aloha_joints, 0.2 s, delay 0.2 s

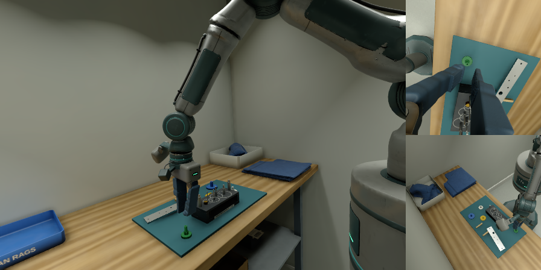R joints -21 44 103 -6 28 127, 568 190 88, 9 -2 -100, 98 -19 9, 20. Torso joints 303. Base. Camera 178 582 370, 60 -79 -13, -80 -59 -8
[-0.361, 0.777, 1.794, -0.105, 0.496, 2.219, 0.22, 0.303, 0.000, 0.000, 0.000]

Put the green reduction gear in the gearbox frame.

[-0.361, 0.766, 1.794, -0.104, 0.506, 2.217, 0.22, 0.281, 0.000, 0.000, 0.000]
